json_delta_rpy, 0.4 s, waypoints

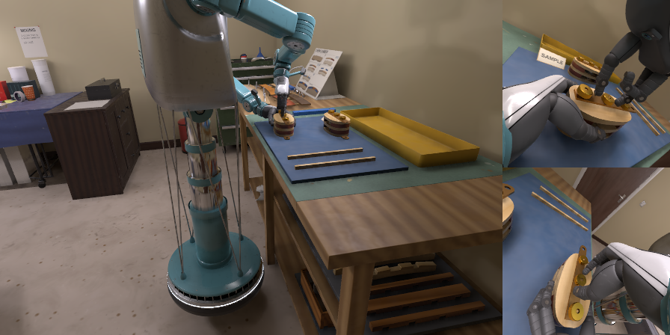R 335 -77 954, 0 0 -100, -57 -82 0, 17, tips 15 24 125, 15 69 126, 7 43 74. L 340 -61 901, -25 -92 -31, -97 24 6, 70, tips 16 -3 124, 22 -90 125, 5 -87 125. Base. Camera -218 -1164 1266, 32 85 -41, 93 -37 -5

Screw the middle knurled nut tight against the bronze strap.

{"right": {"position": {"x": -0.9, "y": -0.3, "z": -1.7}, "rotation": {"roll": 0.0, "pitch": 0.0, "yaw": 4.8}, "grip": 0.16, "thumb": {"thumb_x": -0.1, "thumb_y": 2.5, "thumb_z": 0.0}, "index": {"index_x": 0.0, "index_y": -2.7, "index_z": 0.0}, "middle": {"middle_x": -0.1, "middle_y": 0.4, "middle_z": -0.5}}, "left": {"position": {"x": -0.1, "y": -0.1, "z": -1.1}, "rotation": {"roll": 0.2, "pitch": 0.7, "yaw": 0.1}, "grip": 0.58, "thumb": {"thumb_x": 4.0, "thumb_y": -17.6, "thumb_z": 0.0}, "index": {"index_x": -0.5, "index_y": 12.5, "index_z": 0.0}, "middle": {"middle_x": -2.0, "middle_y": 2.6, "middle_z": 0.0}}, "base": {"forward": 0.0, "left": 0.1, "turn_left": 0.0}}
